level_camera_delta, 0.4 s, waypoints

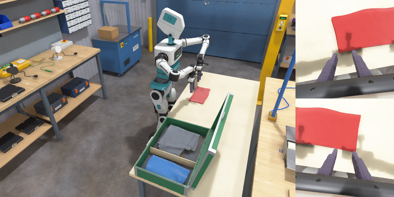R 400 1206 1865, 7 100 4, -46 7 -88, 45. L 508 1207 2073, 0 100 -8, -46 -7 -89, 45. Base. Camera 1319, -2 57 82, 100 4 0

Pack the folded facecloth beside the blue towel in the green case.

R494552493500499501500 L494552492500500500500 B500500500
